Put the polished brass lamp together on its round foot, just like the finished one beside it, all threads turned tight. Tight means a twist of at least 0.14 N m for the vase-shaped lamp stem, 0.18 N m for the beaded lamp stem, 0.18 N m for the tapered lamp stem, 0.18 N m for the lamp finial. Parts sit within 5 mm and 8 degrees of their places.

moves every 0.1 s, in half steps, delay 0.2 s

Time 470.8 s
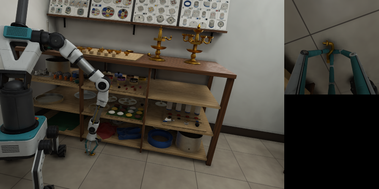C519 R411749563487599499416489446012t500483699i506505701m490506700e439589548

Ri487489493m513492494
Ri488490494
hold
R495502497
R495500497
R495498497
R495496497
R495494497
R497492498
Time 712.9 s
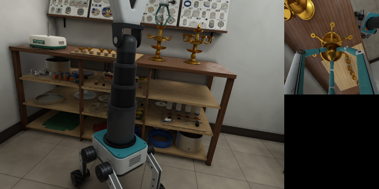C519 R536482642500600500419500441041t500473699i523514699m476514699e590407569

R502496497500362500500
R500496496503360499500
R499496497501360498500
R498498496500360500500
R499498497500360500500e503522507
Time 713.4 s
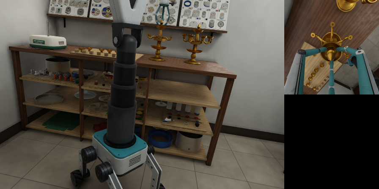C519 R536482641500600500523500403041t500473700i523514699m477513700e591411570

R499498497500360500500
R499496497502360501500
R498496496502360501500
R499496497500360500500
R500496496500360500500e500514504
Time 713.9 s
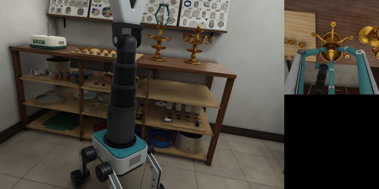C519 R535482642500600500593500462041t500473700i523514699m477513700e591414571

R499498497500360500500
R499498497502360501500
R499496497502360501500
R499496497502362501500
R500496496500362500500e502516504
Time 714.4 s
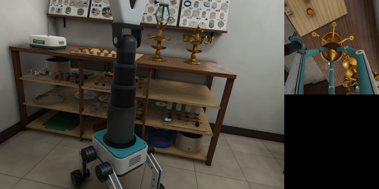C519 R535482642500600500578500563041t500473700i523514699m477513700e591416572

R499498497501360498500
R499498497501370498500
R498498496500412500500
R499498494500456500500
hold
